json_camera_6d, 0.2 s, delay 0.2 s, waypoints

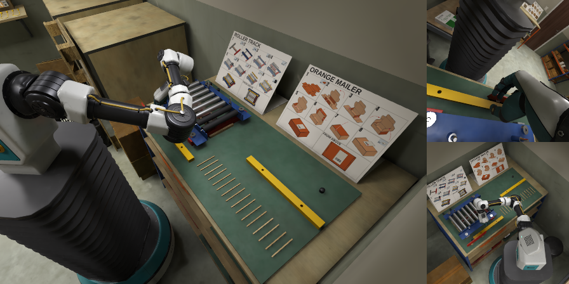R -202 -133 990, 6 68 73, -94 28 -19, 18, tips 15 31 124, 24 63 125, 6 64 126, -10 40 66, -21 39 60. Base. Camera 757, -6 -68 -73
{"arm": {"position": [-0.202, -0.133, 0.990], "rotation": [0.335, 0.671, -0.661, -0.940, 0.283, -0.189], "gripper": 0.018, "thumb": [0.015, 0.031, 0.124], "index": [0.024, 0.063, 0.125], "middle": [0.006, 0.064, 0.126], "ring": [-0.010, 0.040, 0.066], "little": [-0.021, 0.039, 0.060]}, "base": [0.000, 0.000, 0.000]}

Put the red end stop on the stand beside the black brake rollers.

{"arm": {"position": [-0.202, -0.133, 0.989], "rotation": [0.321, 0.678, -0.661, -0.945, 0.270, -0.182], "gripper": 0.018, "thumb": [0.015, 0.031, 0.124], "index": [0.024, 0.063, 0.125], "middle": [0.006, 0.064, 0.126], "ring": [-0.010, 0.040, 0.066], "little": [-0.021, 0.039, 0.059]}, "base": [-0.001, 0.022, 0.181]}
